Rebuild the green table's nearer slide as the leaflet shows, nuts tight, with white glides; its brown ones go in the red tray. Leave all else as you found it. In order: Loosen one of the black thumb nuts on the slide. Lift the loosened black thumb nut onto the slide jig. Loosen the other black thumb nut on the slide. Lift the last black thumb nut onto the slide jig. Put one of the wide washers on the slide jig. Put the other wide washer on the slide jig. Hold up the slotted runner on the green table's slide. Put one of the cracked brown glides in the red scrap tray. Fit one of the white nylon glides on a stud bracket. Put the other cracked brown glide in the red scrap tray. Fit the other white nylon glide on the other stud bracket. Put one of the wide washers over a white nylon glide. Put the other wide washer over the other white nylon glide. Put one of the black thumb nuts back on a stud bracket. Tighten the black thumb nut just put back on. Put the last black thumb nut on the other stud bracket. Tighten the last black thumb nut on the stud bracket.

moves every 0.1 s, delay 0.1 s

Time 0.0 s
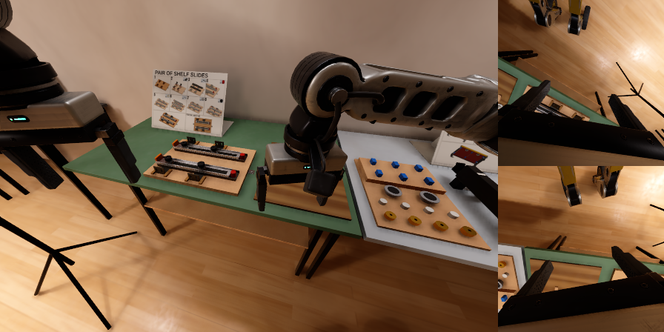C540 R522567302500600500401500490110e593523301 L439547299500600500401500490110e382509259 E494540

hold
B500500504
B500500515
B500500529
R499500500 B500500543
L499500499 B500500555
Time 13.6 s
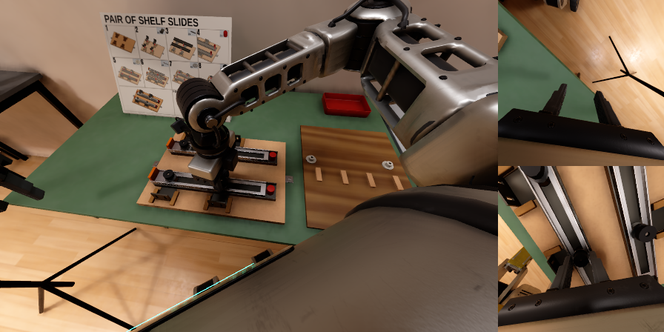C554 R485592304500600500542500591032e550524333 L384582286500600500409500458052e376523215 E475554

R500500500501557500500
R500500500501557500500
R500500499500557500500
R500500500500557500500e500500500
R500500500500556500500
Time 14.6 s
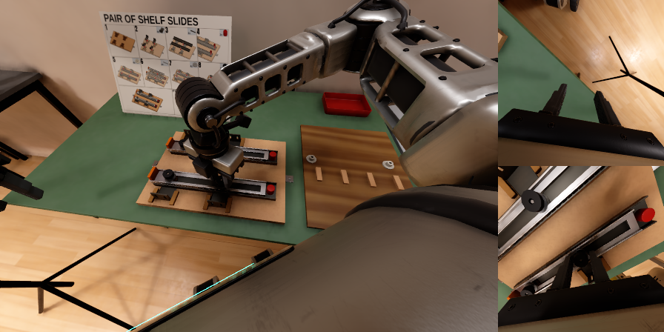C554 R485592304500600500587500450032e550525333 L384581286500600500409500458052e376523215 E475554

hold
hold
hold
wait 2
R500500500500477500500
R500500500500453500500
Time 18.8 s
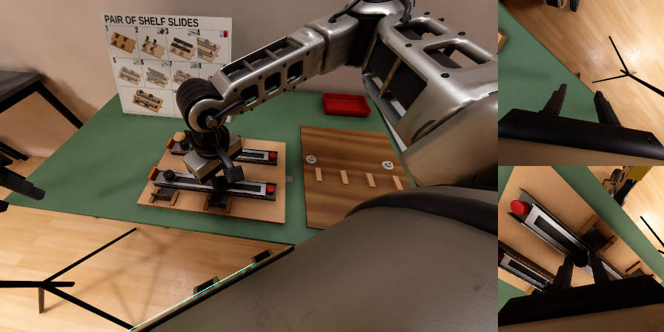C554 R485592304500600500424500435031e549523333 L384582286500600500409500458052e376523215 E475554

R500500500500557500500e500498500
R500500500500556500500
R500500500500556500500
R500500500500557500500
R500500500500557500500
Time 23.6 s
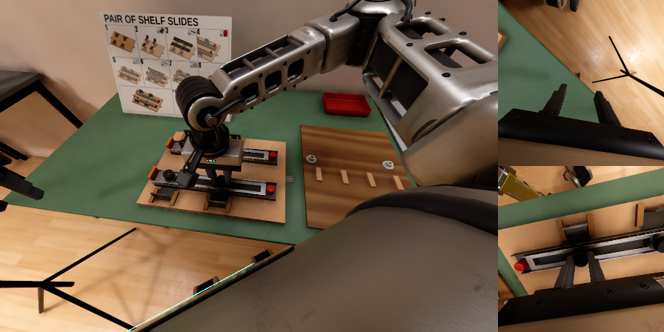C554 R485592304500600500401500489024e550523333 L384582286500600500409500458052e376523215 E475554

R500500499500443500500
R500500500500443500500
R500500500500443500500
R500500500500443500500
R500500500500443500500e500498500
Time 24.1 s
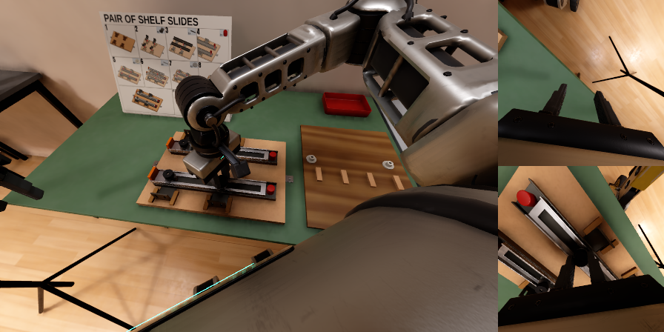C554 R485591304500600500451500413024e549522333 L384582286500600500409500458052e376523215 E475554

R500500500500447500510
R500500500500467500508
R500500500500488500500
hold
R500500500500504500500
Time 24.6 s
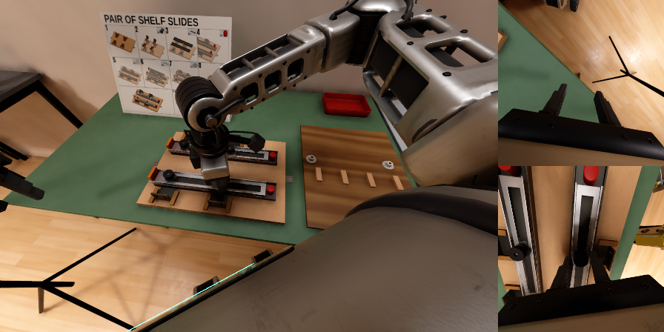C554 R485592304500600500520500402032e549522333 L384582286500600500409500458052e376523215 E475554

R500500500500523500500
R500500500500544500500
R500500500500555500500e500499500
R500500500500557500500
R500500500500557500500
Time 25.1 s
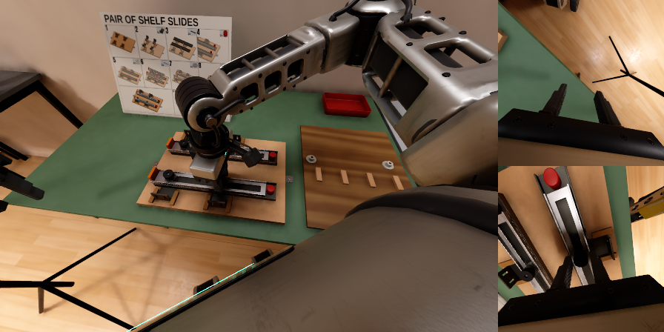C554 R485592304500600500467500406032e549522333 L384582286500600500409500458052e376523215 E475554

R500500500500557501500
R500500500500557500500e500498500
R500500500500556500500
R500500500500556500500
R500500500500557500500
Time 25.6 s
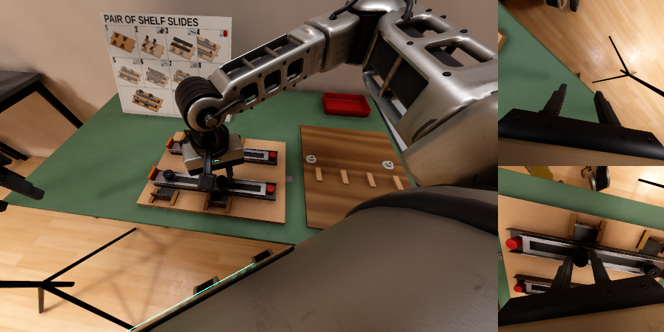C554 R485592304500600500400500491032e549522333 L384582286500600500409500458052e376523215 E475554

R500500500500557500500
R500500500500557501500
R500500500500557501500e501499500
R500500500500557500500
R500500500500556500500
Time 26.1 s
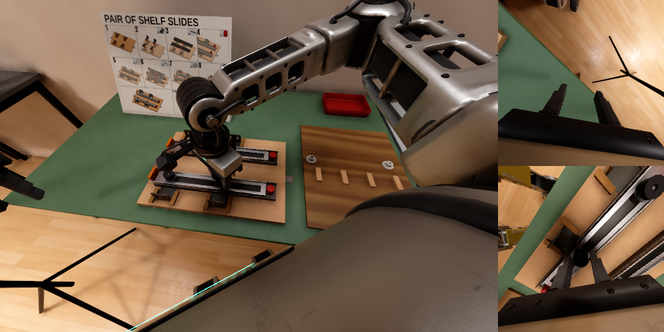C554 R485592304500600500435500576032e550523333 L384582286500600500409500458052e376522215 E475554

R500500500500556500500
R500500500500557500500e500500500
R500500500500557500500
R500500500500557500500
R500500500500557500500
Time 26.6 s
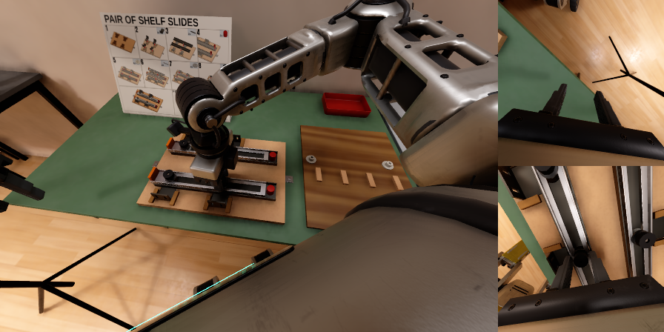C554 R485592304500600500532500595032e550523333 L384582286500600500409500458052e376523215 E475554

R500500500500557500500e500501500
R500500500500557500500
R500500500500557500500
R500500500500553500500e500500500
R500500500500533500500
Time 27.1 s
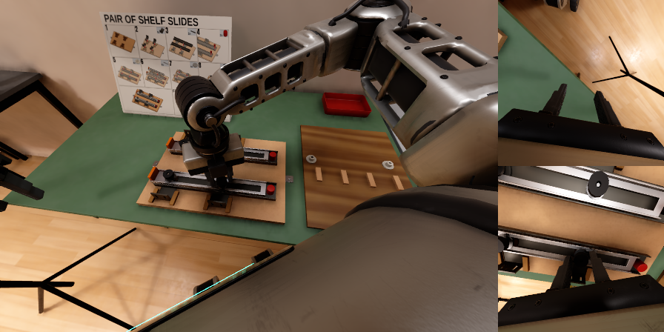C554 R485592304500600500600500509032e550524333 L384582286500600500409500458052e376523215 E475554

R500500500500512500500
hold
R500500500500500500483
hold
hold
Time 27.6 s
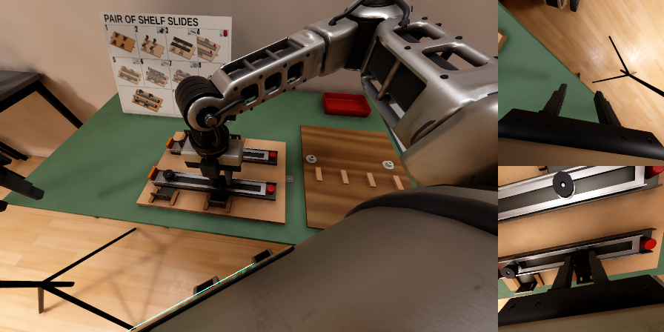C554 R485592304500600500599500489025e550524333 L384582286500600500409500458052e376523215 E475554

hold
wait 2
R500500500500477500500
R500500500500453500500
R500500500500444500500
R500500500500444500500e500496500
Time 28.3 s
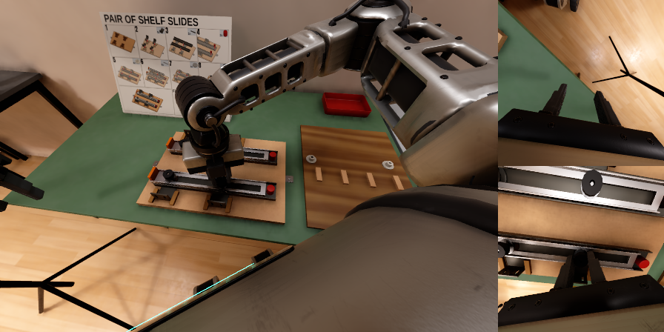C554 R485592304500600500595500532025e550524333 L384582286500600500409500458052e376523215 E475554

R500500500500443500500
R500500500500443500500
R500500500500443500500
R500500500500443500500
R500500500500443500500e500497500
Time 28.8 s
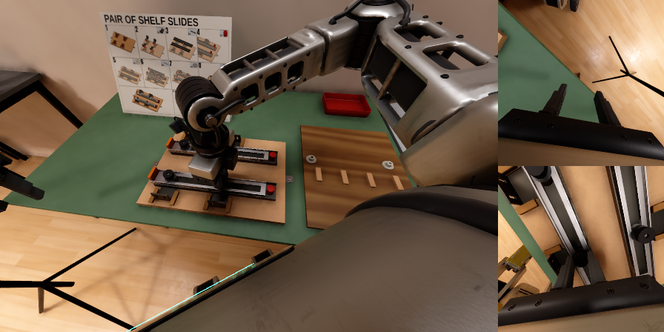C554 R485592304500600500520500598025e550524333 L384582286500600500409500458052e376523215 E475554

R500500500500443500500
R500500500500443500500
R500500500500443500500
R500500500500443500500e500497500
R500500500500443500500
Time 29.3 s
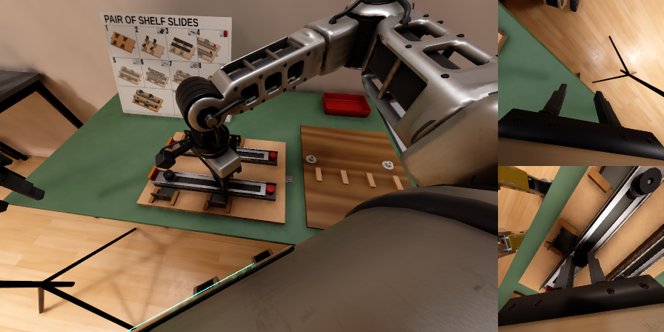C554 R485592304500600500418500558025e550523333 L384582286500600500409500458052e376523215 E475554

R500500500500443500500
R500500500500443500500
R500500500500444500500
R500500500500444500500e500497500
R500500500500443500500
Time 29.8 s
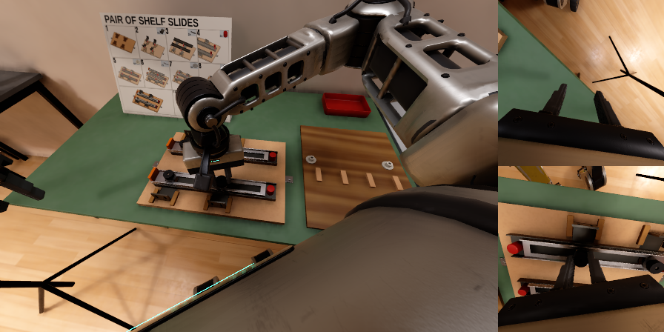C554 R485592304500600500405500469025e550523333 L384582286500600500409500458052e376523215 E475554

R500500500501443500500
R500500500500443500500
R500500500500443500500
R500500500500443500500e500497500
R500500500500447500510
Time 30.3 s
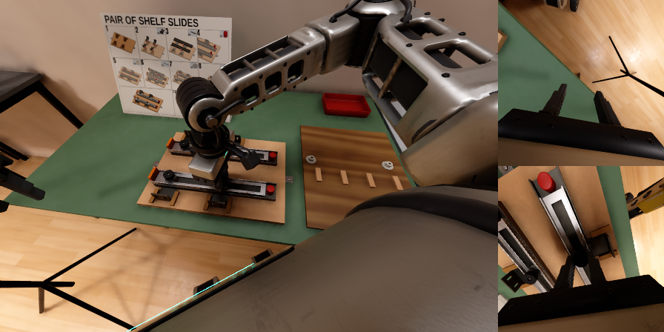C554 R485592304500600500480500402025e550523333 L384582286500600500409500458052e376523215 E475554

R500500500500466500507
hold
hold
R500500500500504500500
R500500500500523500500
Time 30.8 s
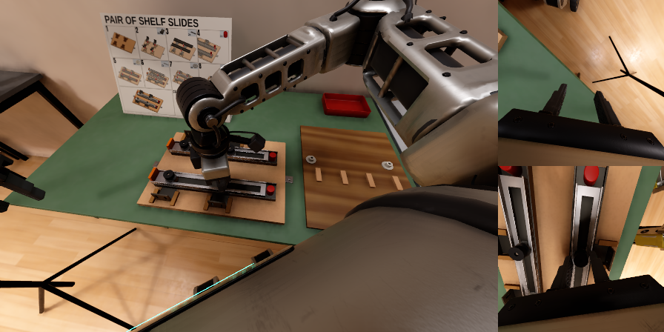C554 R485592304500600500520500402032e550522333 L384582286500600500409500458052e376523215 E475554

R500500500500544500500
R500500500500555500500
R500500500500557500500e500498500
R500500500500557500500
R500500500500556500500
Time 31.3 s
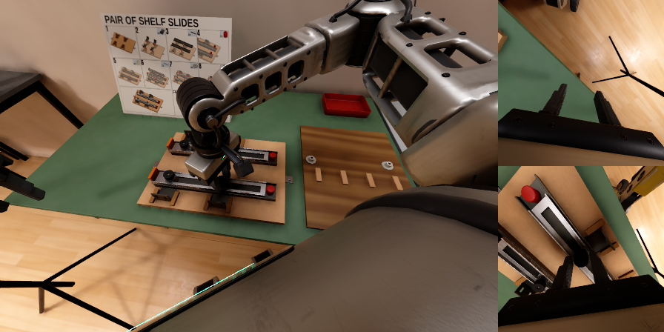C554 R485592304500600500440500420032e550523333 L384582286500600500409500458052e376523215 E475554

R500500500500556500500
R500500500500557500500
R500500500500557500500e500499500
R500500500500557500500
R500500500500556500500
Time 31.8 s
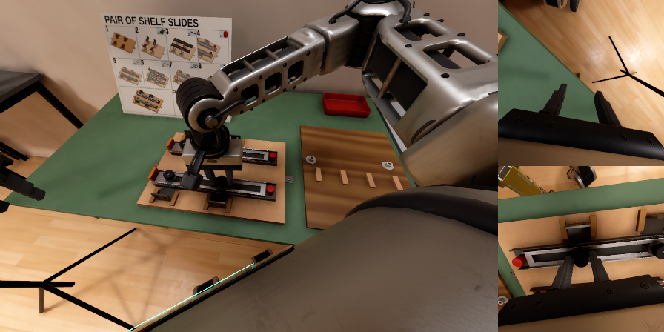C554 R485592304500600500403500522032e549523333 L384582286500600500409500458052e376523215 E475554

R500500500500556500500
R500500500500557500500e500499500
R500500500500557501500
R500500500500557501500
R500500500500557500500
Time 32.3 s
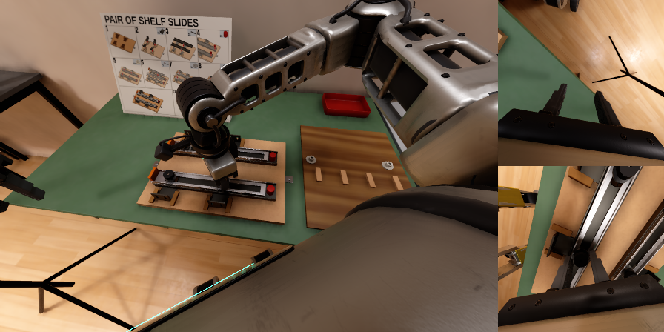C554 R485592304500600500460500592032e550523333 L384582286500600500409500458052e376523215 E475554

R500500500500556500500e500499500
R500500500500556500500
R500500500500557500500
R500500500500557500500
R500500500500556500500
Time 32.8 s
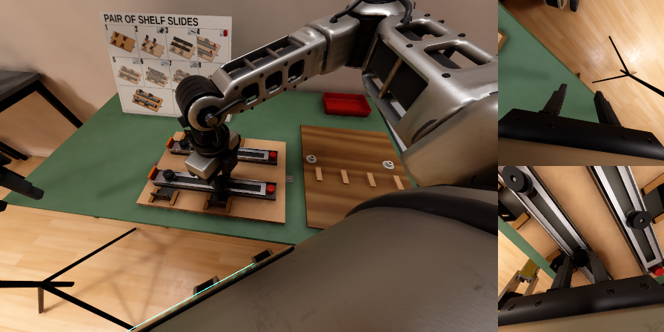C554 R485591304500600500560500580032e550523333 L384582286500600500409500458052e376523215 E475554

R500500500500556500500e499499500
R500500500500557500500
R500500499500553500500
R500501500500534500500
R500500500
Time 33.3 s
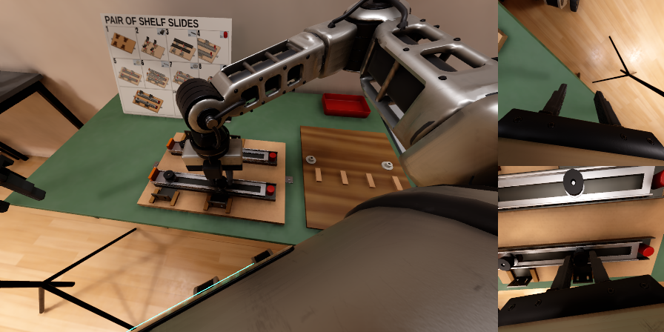C554 R485592304500600500600500495032e550525333 L384583286500600500409500458052e376523215 E475554

hold
R500500500500500500483
hold
hold
R500500500
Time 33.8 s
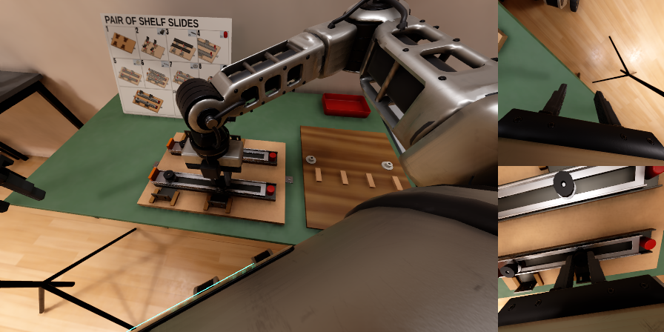C554 R485592304500600500600500490024e550525333 L384583286500600500409500458052e376523215 E475554

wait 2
R500500500500477500500
R500500500500453500500
R500500500500444500500e501496500
R500500500500444500500
R500500500500444500500
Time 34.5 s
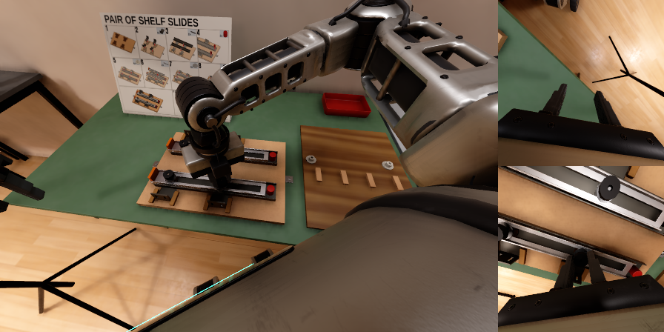C554 R485592304500600500586500552024e550524333 L384582286500600500409500458052e376523215 E475554

R500500500500443500500
R500500500500443500500e500498500
R500500500500444500500
R500500500500444500500
R500500500500443500500
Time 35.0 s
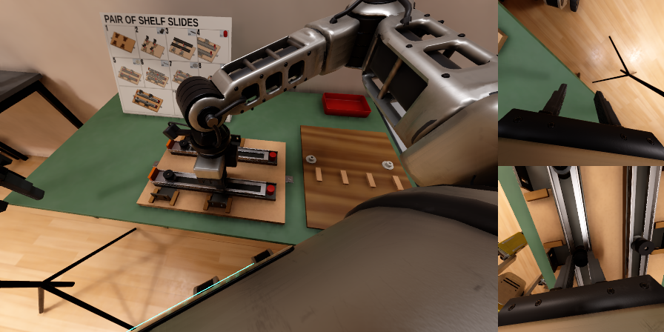C554 R485592304500600500499500600024e550523333 L384582286500600500409500458052e376523215 E475554

R500500500500443500500e500497500
R500500500500444500500
R500500500500444500500
R500500500500443500500
R500500500501443500500
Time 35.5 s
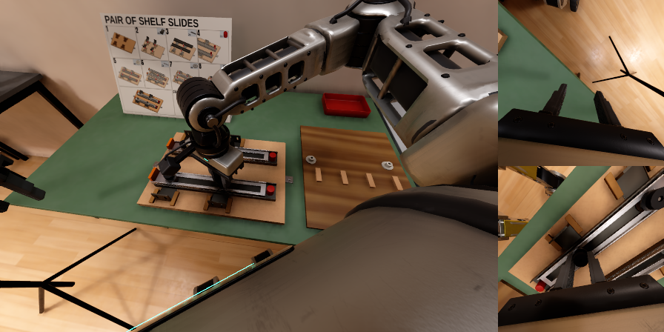C554 R485592304500600500413500550024e550523333 L384582286500600500409500458052e376523215 E475554

R500500499501444500500
R500500499500444500500e497496499
R500500499500443500500
R500500500500443500500
R500500500500443500500
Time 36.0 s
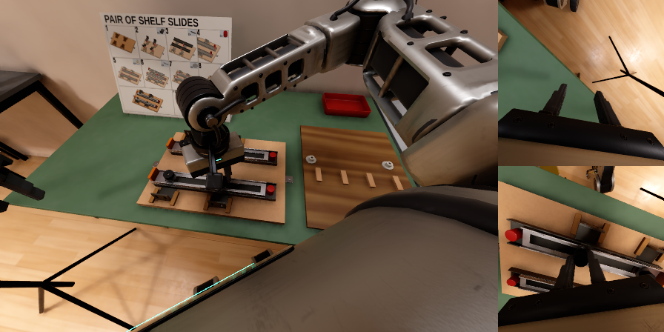C554 R485592304500600500413500450024e550522333 L384582286500600500409500458052e376523215 E475554

R500500500500444500500
R500500500500444500500
R500500500500444500500e500498500
R500500500501447500500
R500498500501466500500
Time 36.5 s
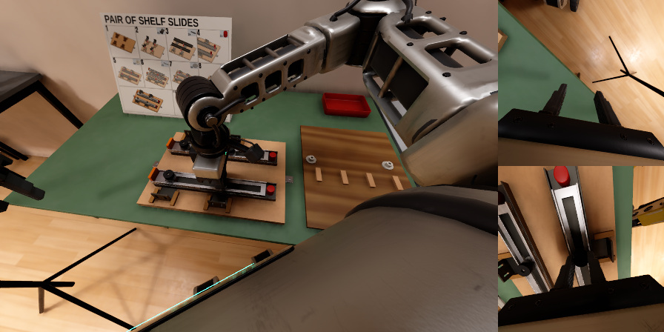C554 R485592304500600500498500400024e550522333 L384582286500600500409500458052e376523215 E475554

R500496500
R500497500500498500500
hold
hold
R500495500
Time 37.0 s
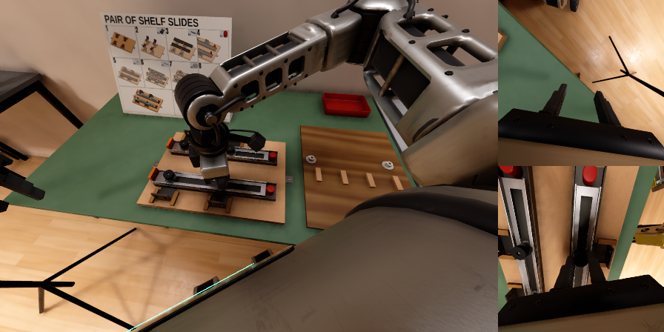C554 R485591304500600500519500402024e550522333 L384582286500600500409500458052e376523215 E475554

R501489501500504500500
R504487504500520500500
R507489509500536500500
R513494517499545500500e521495499
R517499523499547500500e525496498
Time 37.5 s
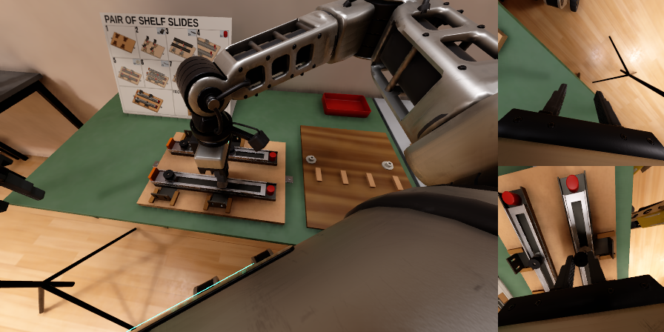C554 R487586307500600500483500401024e553519332 L384582286500600500409500458052e376523215 E475554

R517507523500547500500
R515514520500546500500
R510518513500546500500
R505518506500544500500
R501516502500528500500
